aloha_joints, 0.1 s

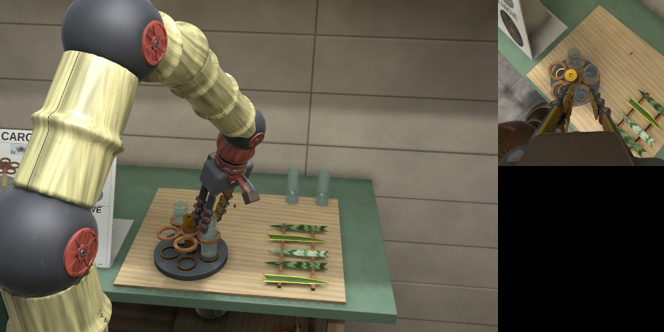R joints 42 -3 35 100 32 43 -88, 491 -274 996, 35 16 -92, 40 -92 -1, 33. Torso joints 179. Camera -454 -66 1665, 83 -26 -49, -29 -96 1
[0.725, -0.045, 0.611, 1.740, 0.557, 0.744, -1.531, 0.25, 0.179]

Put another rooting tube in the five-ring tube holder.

[0.726, -0.042, 0.620, 1.741, 0.563, 0.733, -1.542, 0.00, 0.179]
